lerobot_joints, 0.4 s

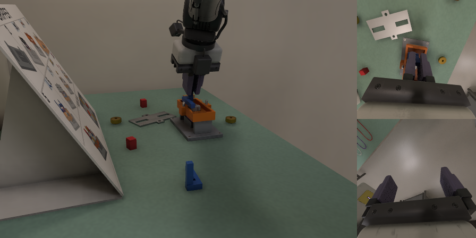R joints 111 11 -87 93 -66 88 22, 446 68 321, -4 14 -99, 88 -46 -10, 94. L joints 96 45 -111 69 -88 58 23, 688 389 93, 33 -1 -94, -3 -100 -1, 9. Torso joints 257. Base. Camera 27 653 264, 89 -31 -33, -33 -94 1
{"right_j1.pos": 111.2, "right_j2.pos": 10.7, "right_j3.pos": -87.4, "right_j4.pos": 93.0, "right_j5.pos": -65.8, "right_j6.pos": 87.6, "right_j7.pos": 21.9, "right_grip.pos": 100, "left_j1.pos": 95.7, "left_j2.pos": 44.8, "left_j3.pos": -111.4, "left_j4.pos": 68.5, "left_j5.pos": -87.5, "left_j6.pos": 57.7, "left_j7.pos": 22.9, "left_grip.pos": 10, "t1.pos": 257.0, "forward.pos": 0.0, "left.pos": 0.0, "turn_left.pos": 0.0}

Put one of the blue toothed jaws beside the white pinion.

{"right_j1.pos": 111.2, "right_j2.pos": 10.7, "right_j3.pos": -87.4, "right_j4.pos": 93.0, "right_j5.pos": -65.8, "right_j6.pos": 87.6, "right_j7.pos": 21.9, "right_grip.pos": 100, "left_j1.pos": 94.7, "left_j2.pos": 44.9, "left_j3.pos": -111.2, "left_j4.pos": 68.4, "left_j5.pos": -87.8, "left_j6.pos": 56.5, "left_j7.pos": 23.0, "left_grip.pos": 0, "t1.pos": 257.0, "forward.pos": 0.0, "left.pos": 0.0, "turn_left.pos": 0.0}
